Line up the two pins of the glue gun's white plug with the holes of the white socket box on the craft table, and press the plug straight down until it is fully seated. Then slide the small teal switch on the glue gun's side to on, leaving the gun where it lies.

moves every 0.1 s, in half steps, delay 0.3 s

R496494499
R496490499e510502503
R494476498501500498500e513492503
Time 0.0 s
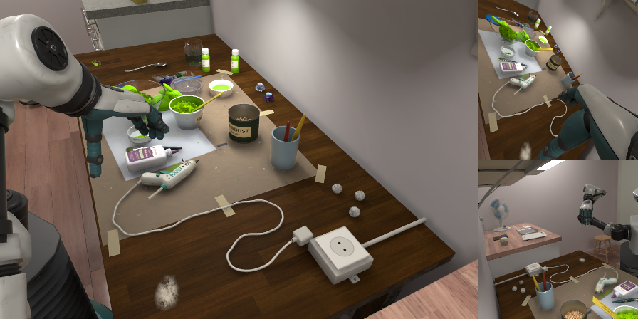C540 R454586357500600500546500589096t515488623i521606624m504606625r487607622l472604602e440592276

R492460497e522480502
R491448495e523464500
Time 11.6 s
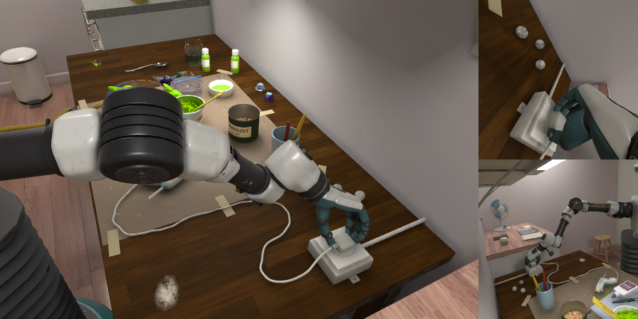C540 R556650364518589459592500539032t515522624i521569625m503570625r487567621l472566609e471561332

R495502491
R495496491502500504500
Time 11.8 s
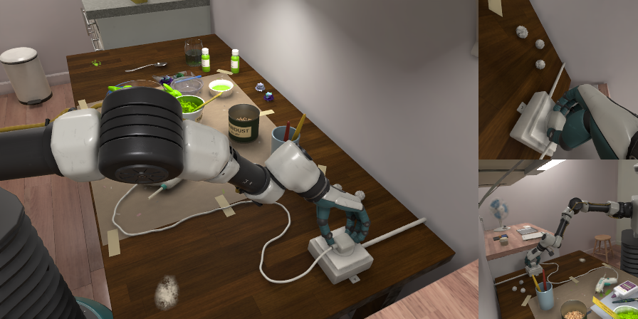C540 R556650364518589459592500539032t515522624i521569625m504570625r487567621l472566609e471561332

R495492491
R495490494
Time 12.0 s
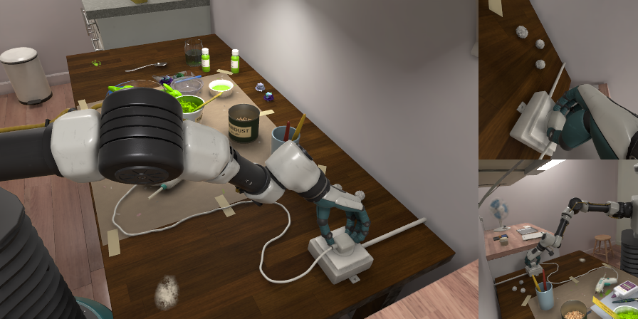C540 R556650364517589459592500539032t516522624i521569625m504570625r487568621l472566609e471561331

hold
hold
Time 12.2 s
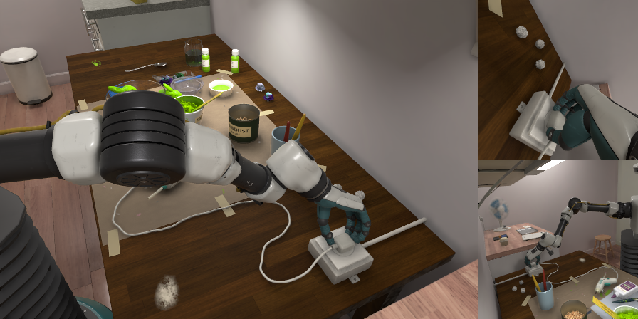C540 R556650364516590459592501539032t517523624i522569625m504570625r488567621l472566609e471561330

R495496494t500525493i499486496m500492498
R495498494t500508498i499495499m500497499r500499500
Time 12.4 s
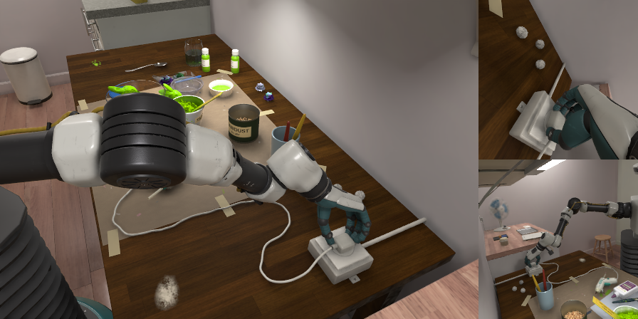C540 R556650363516590460592501540032t517523624i522570626m504571625r488568621l472566609e471561329

Rt500499500i500501500m500501500r500501500l500501500
Rt500497500i500503500m500503500r500503500l500504500
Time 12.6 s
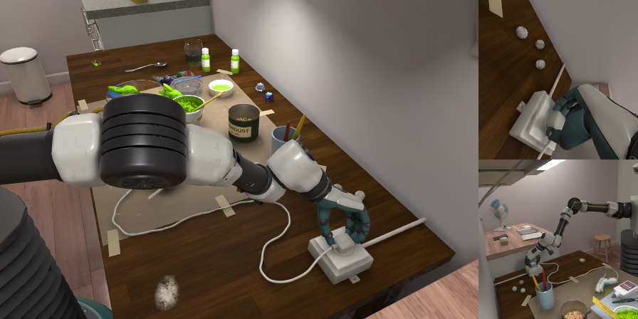C540 R556650363516590460592501540032t517523624i522570626m504571626r488568621l472566609e471561328

R496496495t500495500i500504500m500504500r500505500l500506500
R496494495t498483500i500516500m500512500r500515501l499520500
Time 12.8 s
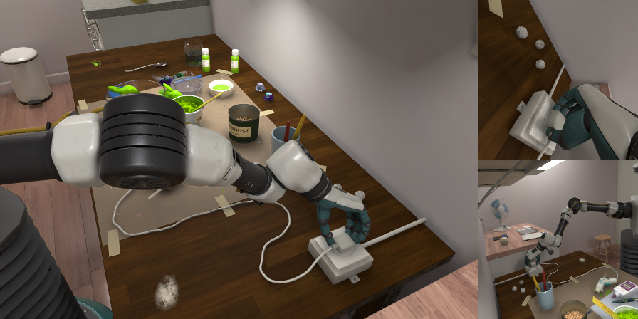C540 R556650363516590460592501540033t517523624i522570626m504571626r488568621l472566609e471561328

R495486496t497477499i500518499m500518499r500522500l500520500
R495476496t496478498i499512499m500513499r500515500l501514499
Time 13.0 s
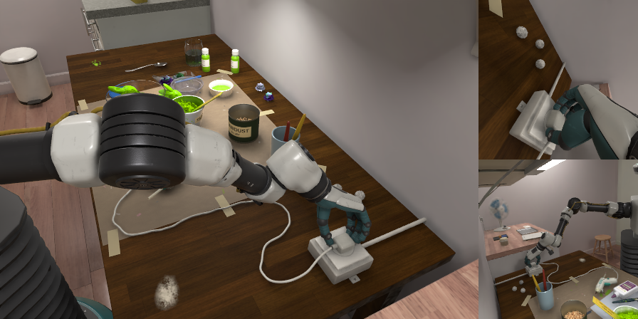C540 R556650363516590460592501540037t518521624i522573626m504574626r488569621l472568609e471561328

R494458501t498493499m500505499r500507499
R487448507500498500500t500503501r500501500l500503499
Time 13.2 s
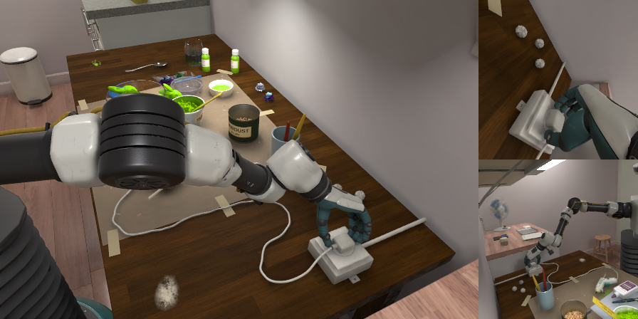C540 R556649363516590459592502539054t517512625i522582626m504581626r488578622l472581610e471561328

R463450525500488500500l500501500
R437464542500476500500t500504501l500501500
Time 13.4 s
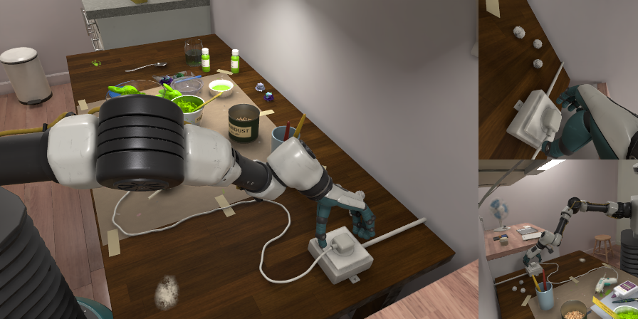C540 R556647362516590459592502539076t515498623i521590625m504590625r488589622l472589609e471560327

R417482555500470500500t500502500l500501500
R408494563500466500500
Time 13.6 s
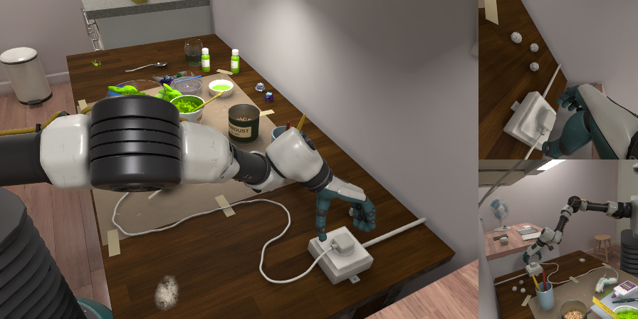C540 R554641364516590460591501540073t515501624i521590625m504589625r487590622l472591609e470558324

R407498565500464500500
R407498565502464501500
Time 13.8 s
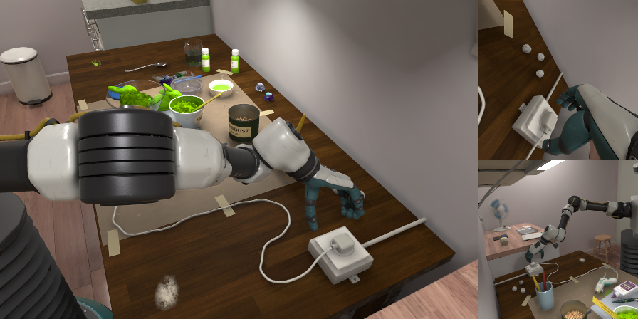C540 R547639369520590462587501549071t515503625i521590625m504589625r487590622l472591609e470558319

R405498563502464501500
R403500559502464501500
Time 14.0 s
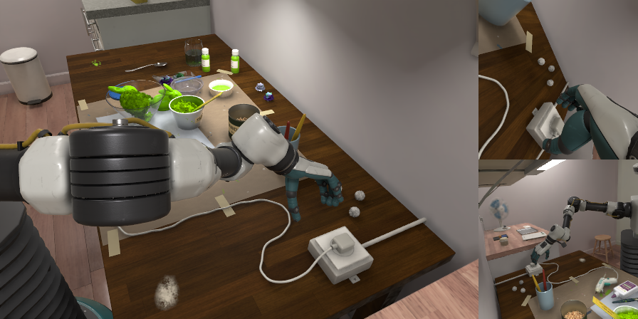C540 R538638376525590464580501560070t515504624i521590625m504589625r487590622l472591609e469559314

R403498554502464501500
R399498548502464501500
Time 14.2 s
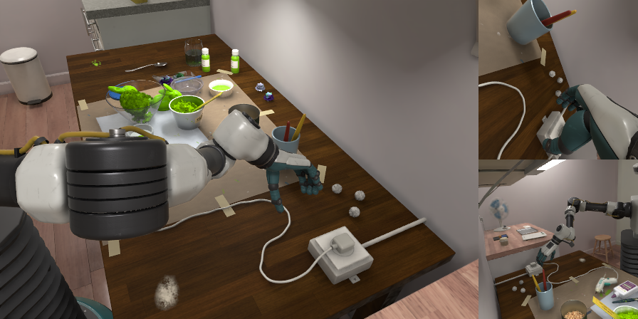C540 R528639383529590468572501570070t515504624i521590625m504589625r487590622l472591609e469561312

R396498543500464500500
R394500539500464500500
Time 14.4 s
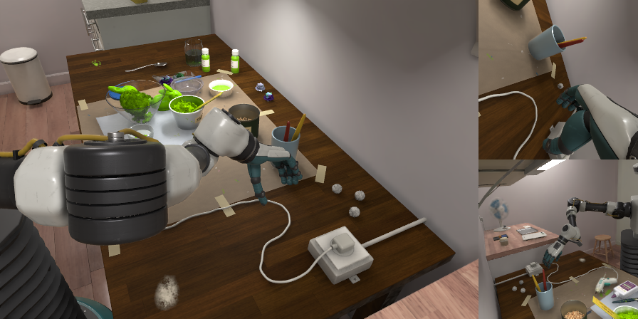C540 R519639389533590473562501578070t515504624i521590625m504589625r487590622l472591609e469561311

R392500535502464501500
R392498528502466501500
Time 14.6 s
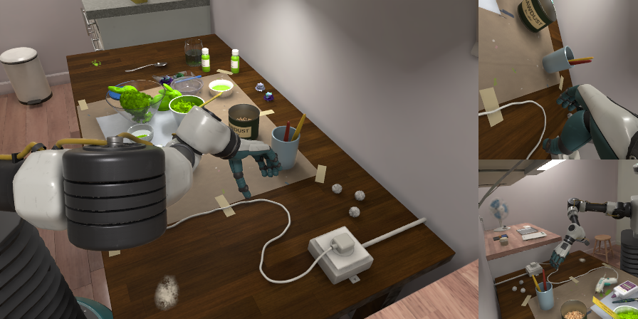C540 R508639394536590477551501586070t515504624i521590625m504589625r487590622l472591609e468562310

R392498522502466501500
R390498518500464500500
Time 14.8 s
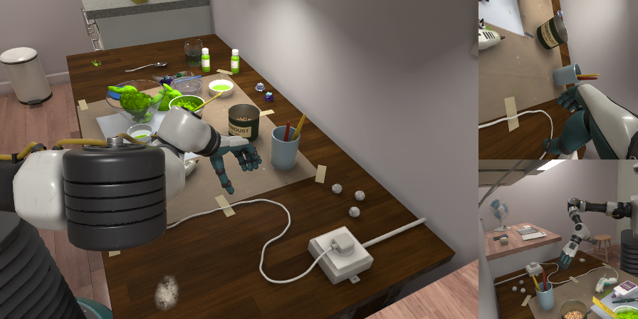C540 R497639399539590482539501592070t515504624i521590625m504589625r487590622l472591609e469562310

R387500516500464500500
R388500514502464501500
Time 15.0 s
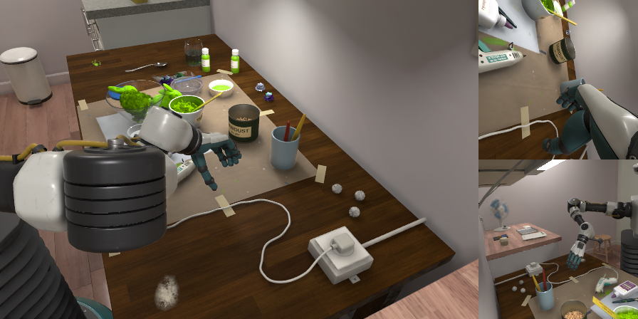C540 R486639402541590488528500596070t515504624i521590625m504589625r487590622l472591609e469562310

R392502515500466503500
R403504514499470502500
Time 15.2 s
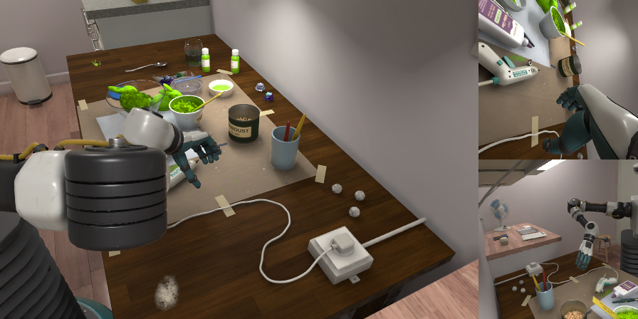C540 R475639403543590493515500599070t515504624i521590625m504589625r487590622l472591609e469562310

R420516512500478500500
R444526507502486501500
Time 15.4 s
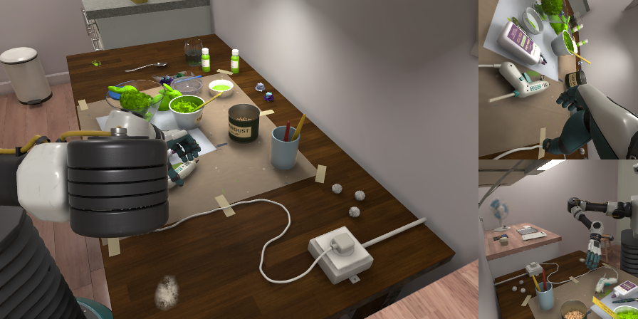C540 R464640405543590499502500600070t515504624i521590625m504589625r487590622l472591609e469561312

R469526504
R486520502
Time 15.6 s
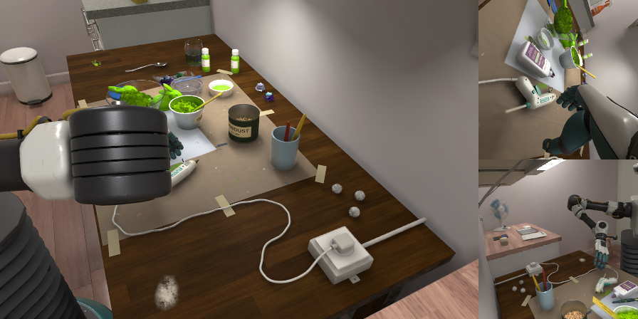C540 R454640407543590503492501600070t515504624i521590625m504589625r487590622l472591609e469556318

R494510501500498500500
hold
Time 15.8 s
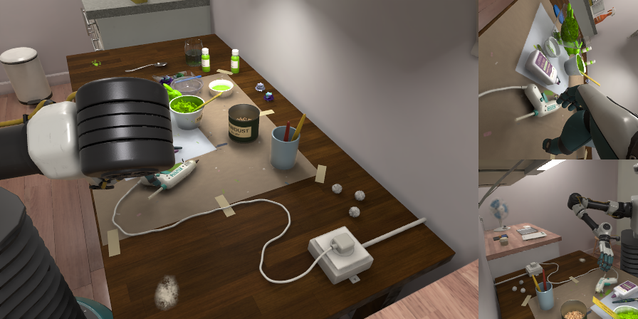C540 R449644407542590505488500599070t515504624i521590625m504589625r487590622l472591609e469554324

hold
hold
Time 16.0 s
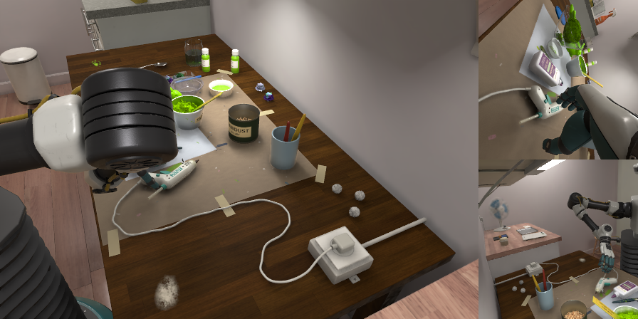C540 R448646407542591505488500599070t515504624i521590625m504589625r487590622l472591609e469553328

hold
hold
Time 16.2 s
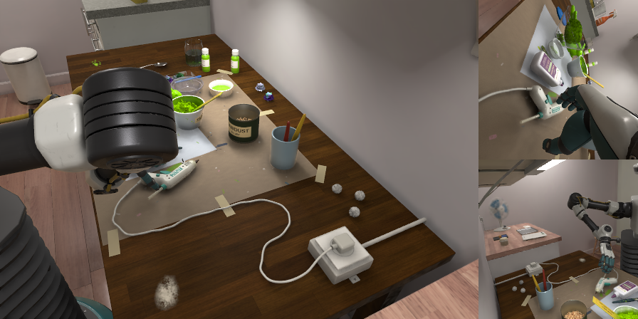C540 R448646408542591506487500599070t515504624i521590625m504589625r487590622l472591609e469553328

R499498502
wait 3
R497504500
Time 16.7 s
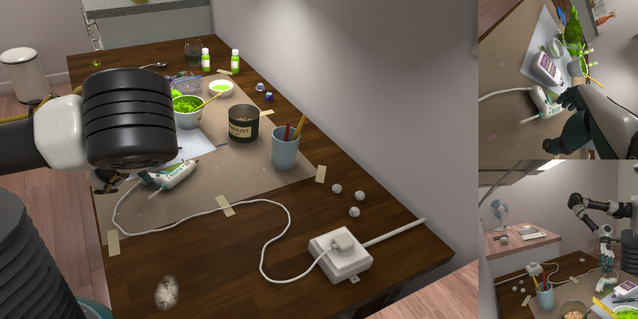C540 R449646408542591506487500599070t515504624i521590625m504589625r487590622l472591609e469553328

R497514500
R497524500
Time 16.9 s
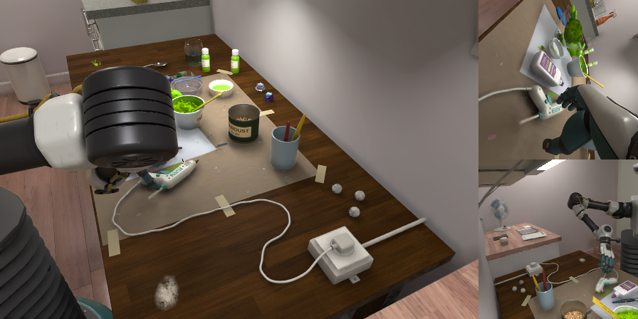C540 R449646408542591506487500599070t515504624i521590625m504589625r487590622l472591609e469553329

R497528500
R497524500
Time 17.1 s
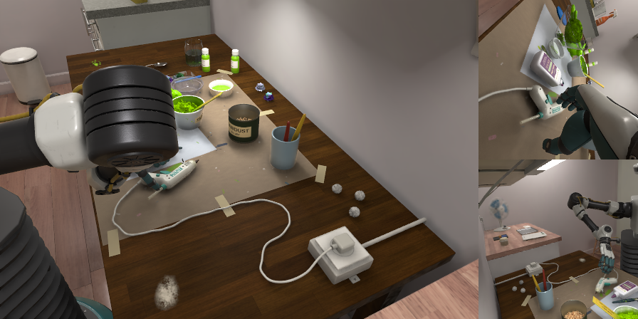C540 R449647408542591506487500599070t515504624i521590625m504589625r487590622l472591609e469553329

R497516500500502500500
R497510500
